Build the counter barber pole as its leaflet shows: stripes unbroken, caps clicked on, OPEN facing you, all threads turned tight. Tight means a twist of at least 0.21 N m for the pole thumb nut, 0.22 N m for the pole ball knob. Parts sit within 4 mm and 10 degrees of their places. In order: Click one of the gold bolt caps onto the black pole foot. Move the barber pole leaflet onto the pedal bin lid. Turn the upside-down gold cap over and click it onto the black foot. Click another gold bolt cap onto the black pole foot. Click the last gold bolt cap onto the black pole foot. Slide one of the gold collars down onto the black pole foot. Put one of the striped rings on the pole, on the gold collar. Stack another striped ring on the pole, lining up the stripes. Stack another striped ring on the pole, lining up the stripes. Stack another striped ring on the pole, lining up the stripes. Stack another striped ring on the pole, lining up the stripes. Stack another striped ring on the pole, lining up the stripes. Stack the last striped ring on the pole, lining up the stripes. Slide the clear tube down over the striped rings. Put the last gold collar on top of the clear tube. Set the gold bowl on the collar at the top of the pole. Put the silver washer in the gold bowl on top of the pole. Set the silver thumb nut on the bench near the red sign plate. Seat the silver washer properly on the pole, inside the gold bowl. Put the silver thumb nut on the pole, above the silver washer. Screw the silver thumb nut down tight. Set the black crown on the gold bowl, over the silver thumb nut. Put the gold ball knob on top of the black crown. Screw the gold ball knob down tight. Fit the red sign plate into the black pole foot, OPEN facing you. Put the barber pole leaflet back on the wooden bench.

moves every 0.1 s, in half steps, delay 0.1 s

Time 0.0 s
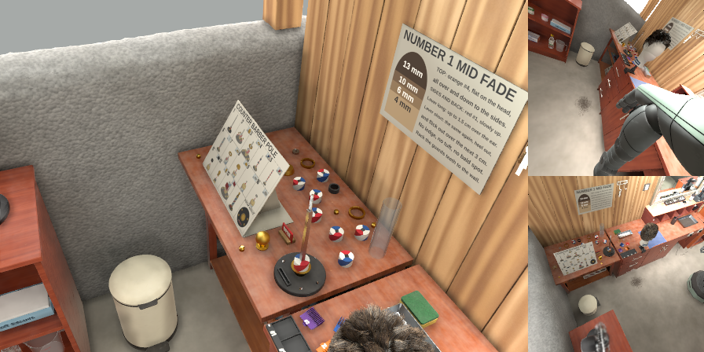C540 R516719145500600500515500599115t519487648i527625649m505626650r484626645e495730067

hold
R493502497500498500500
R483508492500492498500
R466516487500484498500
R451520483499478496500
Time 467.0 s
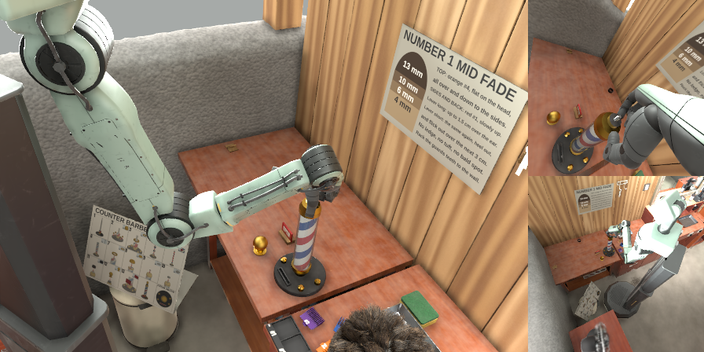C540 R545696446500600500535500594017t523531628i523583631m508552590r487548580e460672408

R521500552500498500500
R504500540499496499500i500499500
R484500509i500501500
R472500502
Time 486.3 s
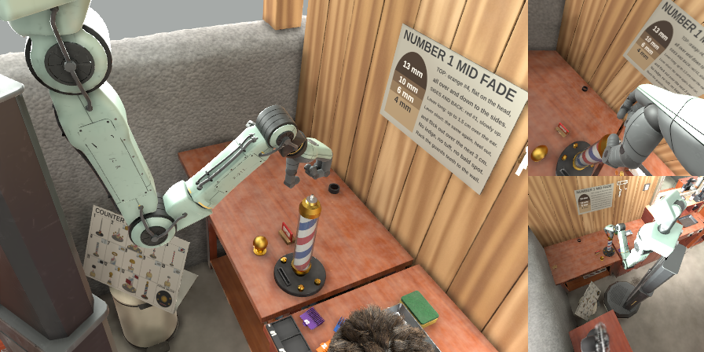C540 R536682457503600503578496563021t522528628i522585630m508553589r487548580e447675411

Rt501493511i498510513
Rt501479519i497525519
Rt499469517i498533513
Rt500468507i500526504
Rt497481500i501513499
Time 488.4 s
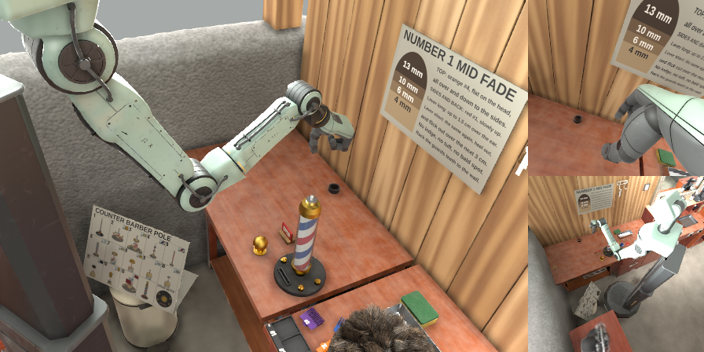C540 R558687505495597525597499524033t520519649i520592650m508553589r487548579e468665433

R547512606517530501500t500495501i499506501
R546512602518528499500t500499500
R542510592517526498500
R537508581514522498500
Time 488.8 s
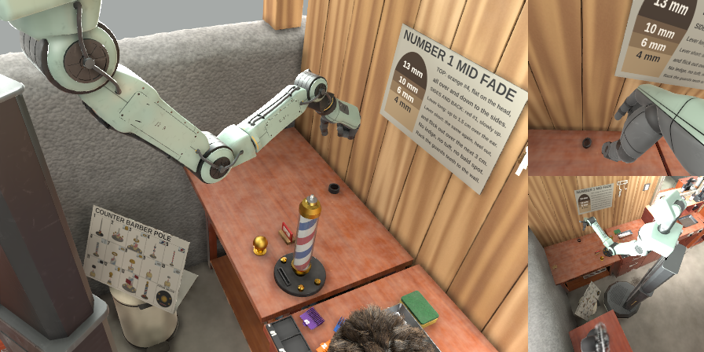C540 R569689529499593538600500502035t520519649i520593650m508553589r487548580e476655447

R529506566511518498500
R522504547509514497500
R515502530506510497500
R507500516504506499500
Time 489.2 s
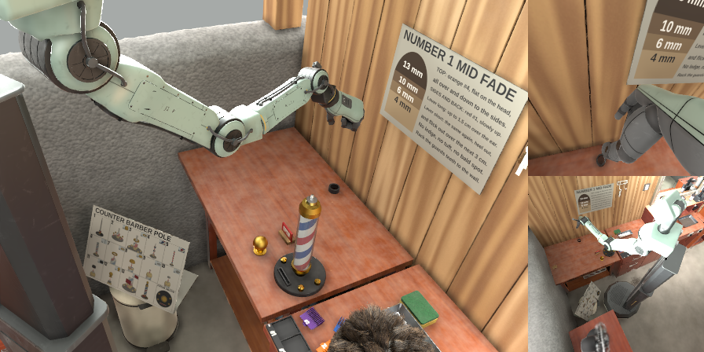C540 R577691545505589545599500488035t520519649i519594650m508553589r487548580e482644459

R503500506
hold
hold
hold
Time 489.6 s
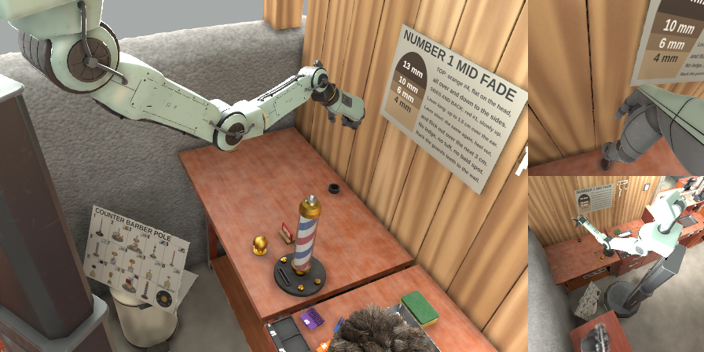C540 R577691546507588546599500486035t520519649i519594650m508553589r487548580e482643459

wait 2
R499504499
R499512499e499514499
R500522500e500526500
R500532500e500534500
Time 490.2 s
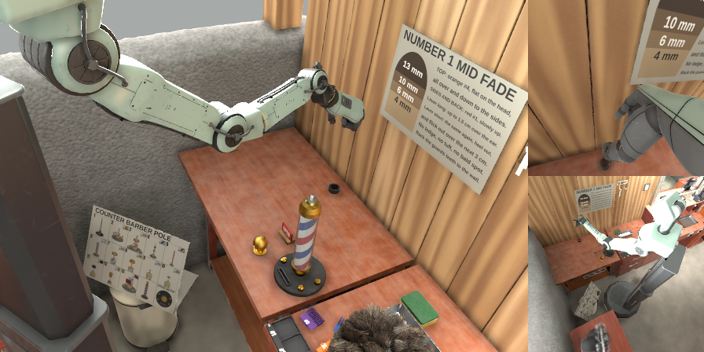C540 R577694546507588546599500486035t520519649i519594650m508553589r487548580e482646459

R501536501e500538500
R500544500e500542500
R500552500e500542500
R500552500e499542499
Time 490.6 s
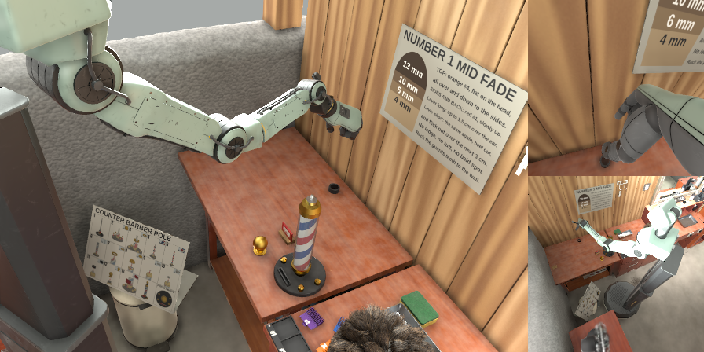C540 R577702546507588546599500486035t520519649i519594650m508553589r487548580e482653459

R500544500e499542499
R500540500e499542499
R500540500e500542500
R500540500e500542500
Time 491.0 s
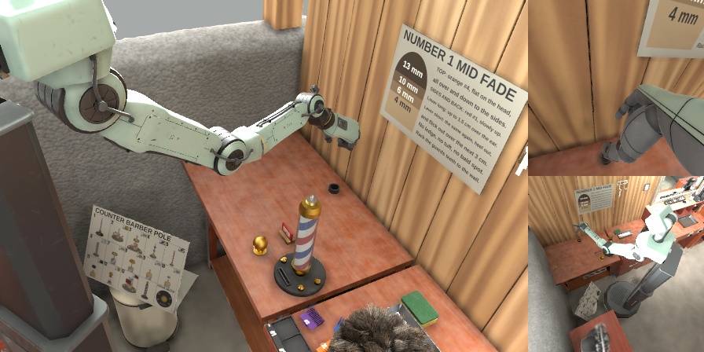C540 R577714546507588546599500486035t520519649i519594650m508553589r487548580e482664459

R500542500e499542499
R500540500e499542499
R500540500e499542499
R500542500e500542500
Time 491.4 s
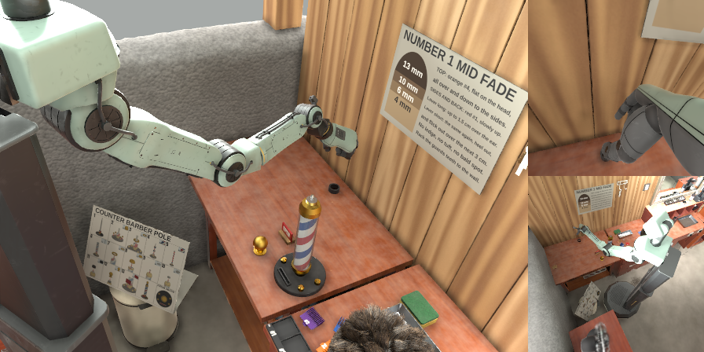C540 R577723546507588546599500486035t520519649i519594650m508553589r487548580e482674459

R500542500e500542500
R500540500e499542499
R500542500e499542499
R500544500e499542499
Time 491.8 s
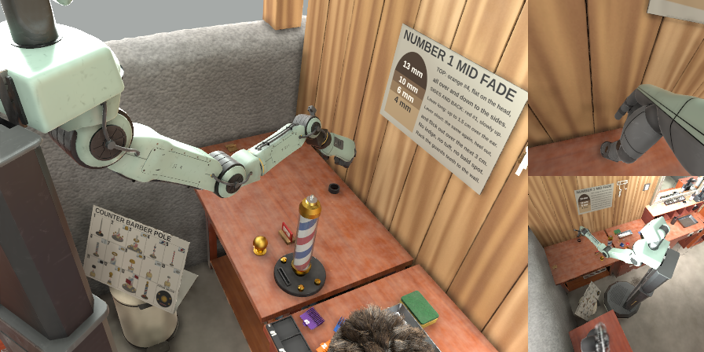C540 R577732546507588546599500486035t520519649i519594650m508553589r487548580e482683459

R500542500e499542499
R500540500e499542499
R500540500e499542499
R500540500e499542499
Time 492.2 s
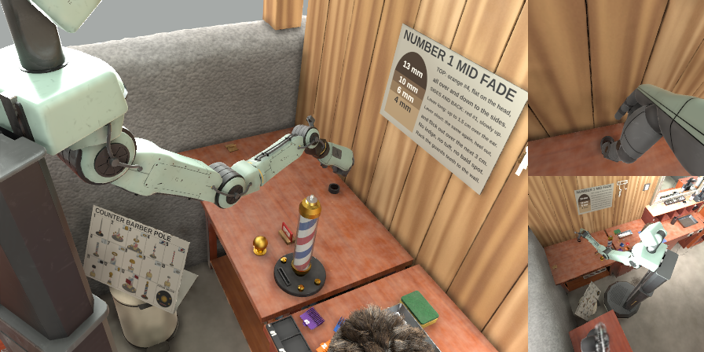C540 R577742546507588546599500486035t520519649i519594650m508553589r487548580e482692459

R500540500e499542499
R500542500e499542499
R500542500e499542499
R500540500e499542499
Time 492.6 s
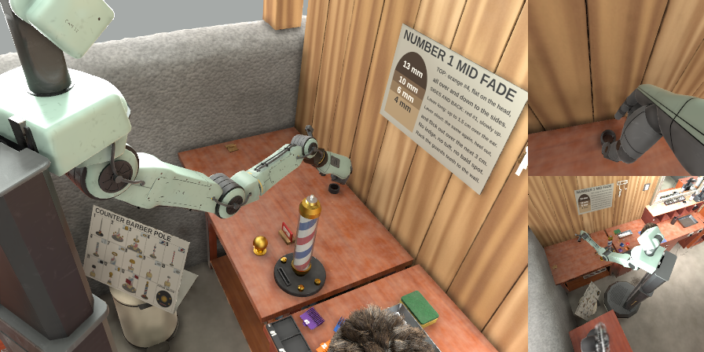C540 R577750546507588546599500486035t520519649i519594650m508553589r487548580e482699459

R500536500e499542499
R500530500e499542499
R500520500e500530500
R500510500e500514500
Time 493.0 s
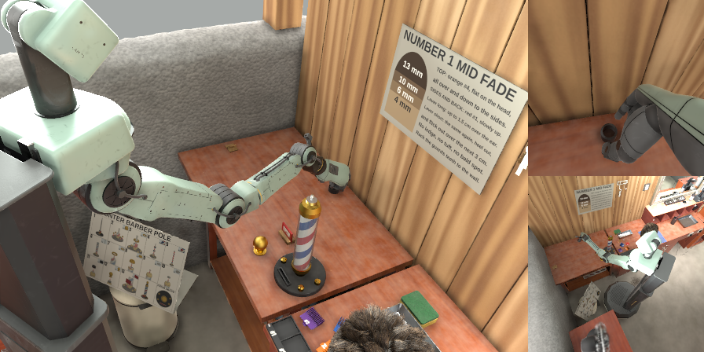C540 R577758546507588546599500486035t520519649i519594650m508553589r487548580e482710459

Re500502500
hold
hold
hold
R507512504
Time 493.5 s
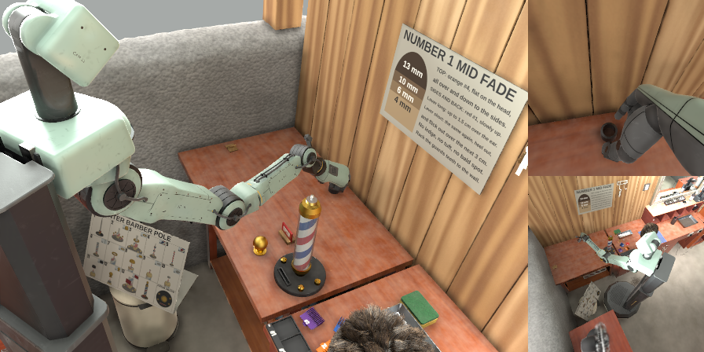C540 R577758546507588546599500486035t520519649i519594650m508553589r487548580e482711459

R514522509
R515532510
R514536509501502499500
R508530506
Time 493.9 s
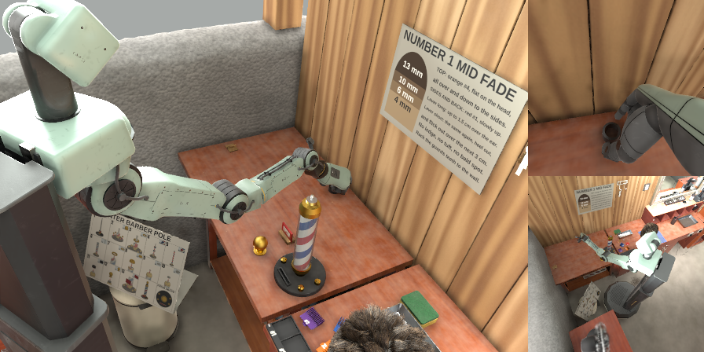C540 R580764549507588547599500485035t520519649i519594650m508553589r487548580e486706462

R501520501
hold
hold
R500502500
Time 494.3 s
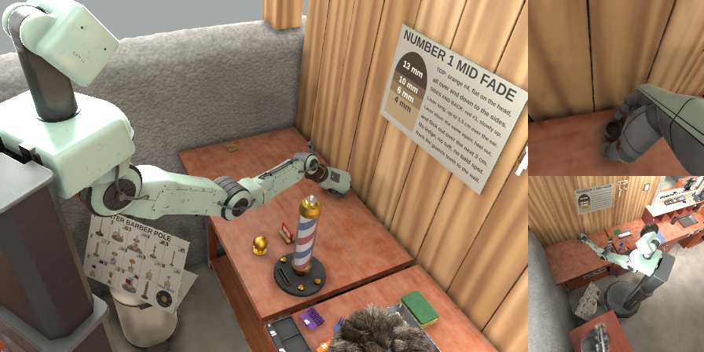C540 R581767549507588547599500485035t520519649i519594650m508553589r487548580e486705462

Rt500502500i500498500
Rt500506500i500494500
hold
Ri500494500
Rt499504500i500494500
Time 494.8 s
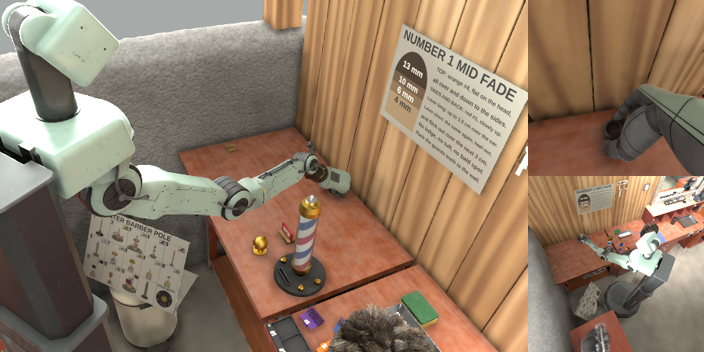C540 R581767549507588547599500485028t520523649i520589650m508553589r487548580e486705462

Rt499504500i500494500
Rt499504500i500494500
Rt499505500i501494500
Rt499502499i500497499
Rt500506498i501494498m500500498r500500498
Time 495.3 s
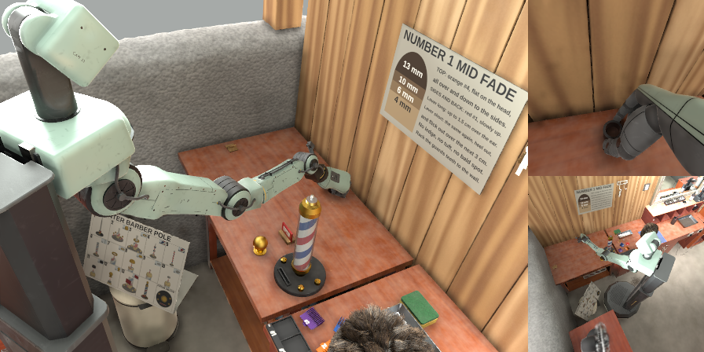C540 R581767549507588547599500485023t520525649i520582650m508553589r487548580e486705462

Rt500508498i501493498m500499496r500500496
hold
R500500500t499506499i500496499m500500496r500500496
R500494500t499504500i500497500m500500496r500500497
R500486500r500501497
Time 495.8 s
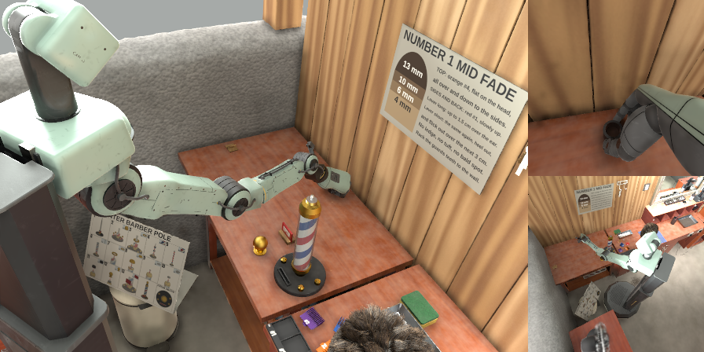C540 R581767549507588547599500485022t520526648i520581650m508552585r487548575e486705462

R500478500t500504500m500501498
R500474500
R500472500
R500476500
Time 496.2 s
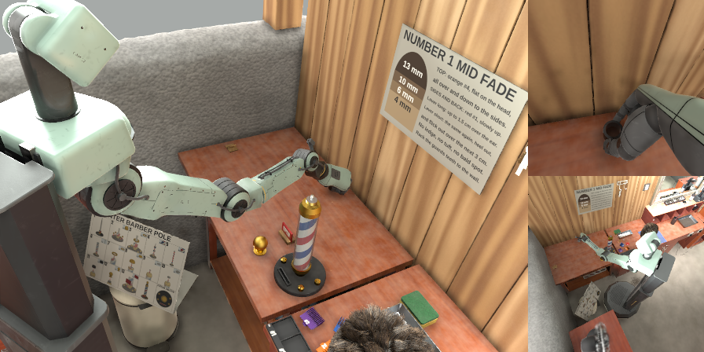C540 R581763549507588547599500485022t519526649i520582650m508553582r487549572e485706462

R500486500
hold
hold
hold
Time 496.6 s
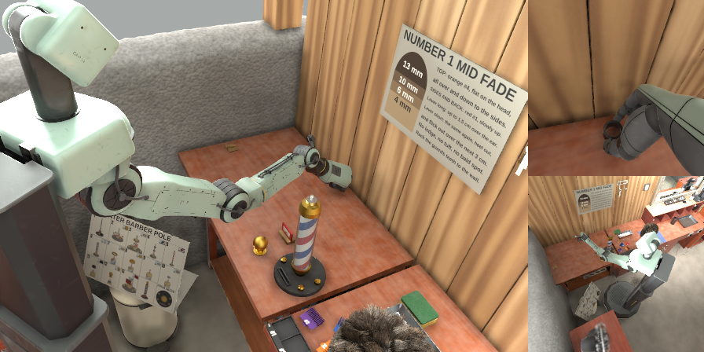C540 R581760549507588547599500485023t519526649i520582650m508553582r487549572e485706462

R500498500
R500490500t501504499m500500501r500500501e501488501
R500482500e501478501
R500474500e501472501
R500466500e500466500
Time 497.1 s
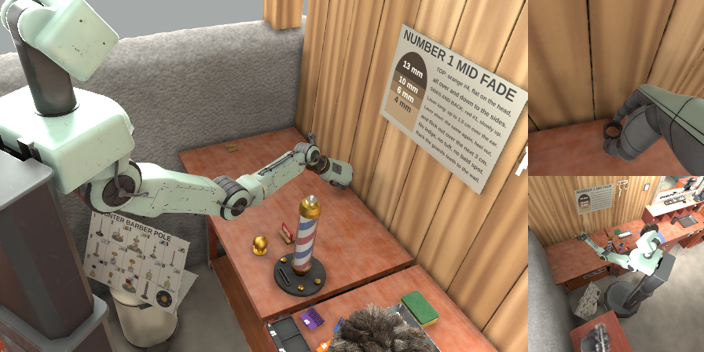C540 R581757549507588547599500485022t520526648i520582650m508553582r487549573e485704462

R499458501e500460500
R500452500e500458500
R499448499e500460500
R500450500e500458500
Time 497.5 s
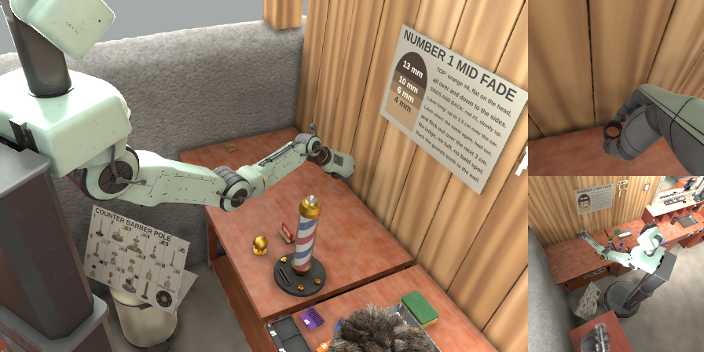C540 R581745549507588547599500485022t520526648i520582650m508553582r487549573e485693462

R500458500e501458501
R500460500e500458500
R500460500e500458500
R500458500e500458500
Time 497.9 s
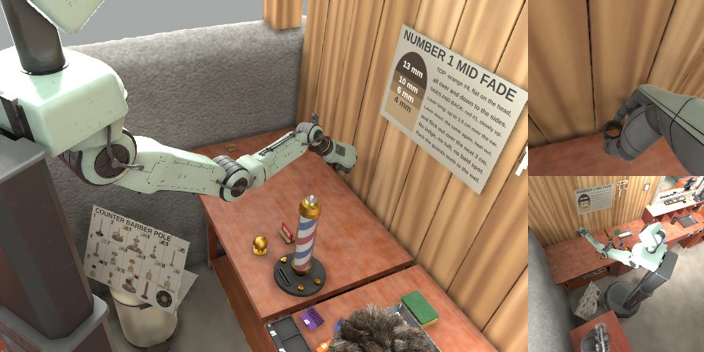C540 R581736549507588547599500485022t520526648i520582650m508553582r487549573e485684462

R500458500e500458500
R500458500e500458500
R500458500e500458500
R500460500e500458500
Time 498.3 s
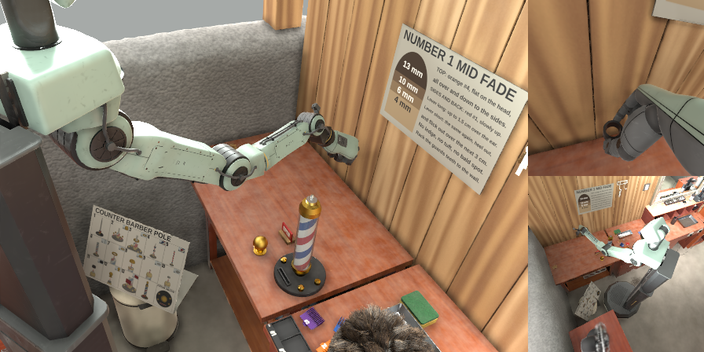C540 R581726549507588547599500485022t520526648i520582650m508553582r487549573e485675462

R499458499e500458500
R499456499e500458500
R500456500e500456500
R500458500e501456501
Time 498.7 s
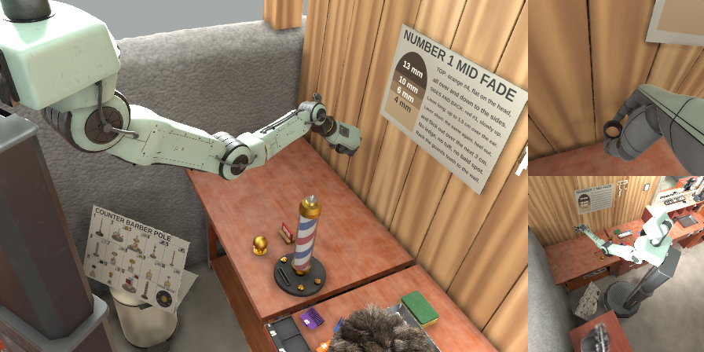C540 R581717549507588547599500485022t520526648i520582650m508553582r487549573e485665462

R500458500e501456501
R500456500e500456500
R500454500e500456500
R500456500e500456500
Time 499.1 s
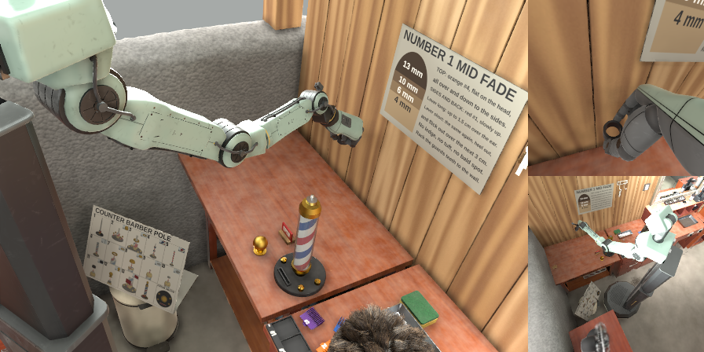C540 R581707549507588547599500485022t520526648i520582650m508553582r487549573e485655462

R500456500e500458500
R500458500e500460500
R500460500e500460500
R500462500e500458500
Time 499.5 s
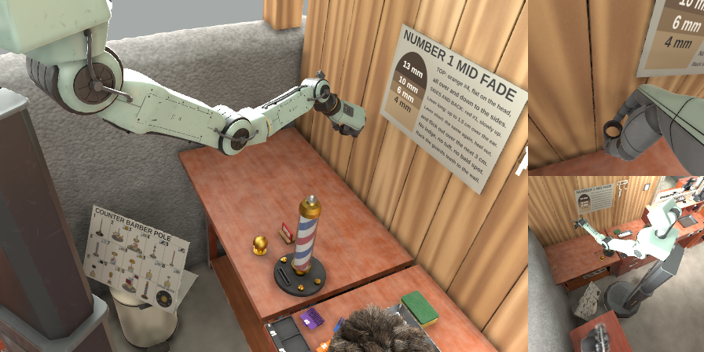C540 R581699549507588547599500485022t520526648i520582650m508553582r487549573e485648462

R500466500e500458500
R499476499e501462501
R499486499e500478500
R500492500
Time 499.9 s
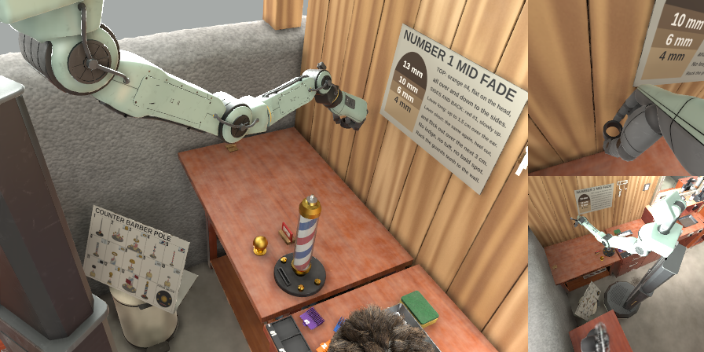C540 R581693549507588547599500485022t520526648i520582650m508553582r487549573e485638462

hold
hold
hold
hold
R495496486
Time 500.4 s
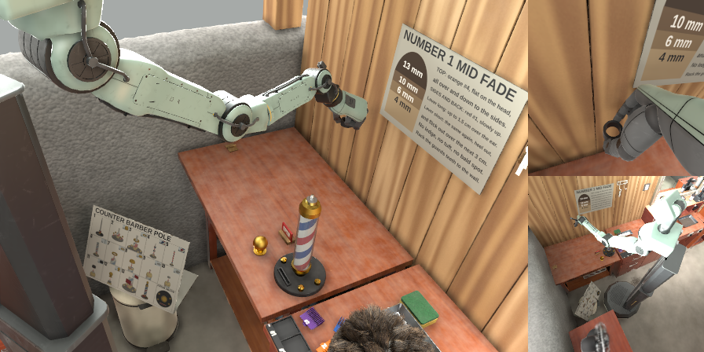C540 R581692549507588547599500485022t520526648i520582650m508553582r487549573e485639462

R491492470
R485490449499498501500
R480486434t501504500i500495499r500500499
R476486421500498500500t501505500i500494499m500500499
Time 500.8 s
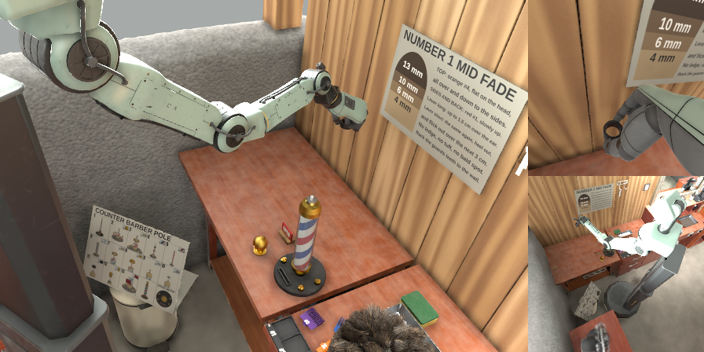C540 R578690540507588546599500486022t520526648i520582650m508553582r487549573e480649453

R475484414500496500500t501506499i501493498m500500498r500501498
R471482410t501507499m500500497r500501498
R468478401t501508499i501493498m500500497r500501497
R464476394499496501500m500500497r500501497
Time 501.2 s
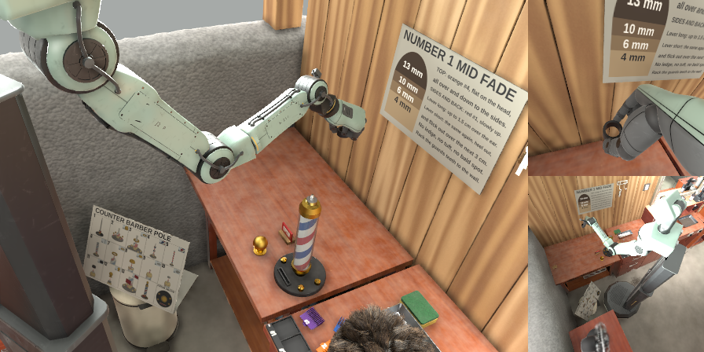C540 R573687524507588547599499487022t521526649i520581650m509553580r487550571e474658443

R461474388m500501497
R457470387r500501498
R454468387500498503500
R453468388500496503500
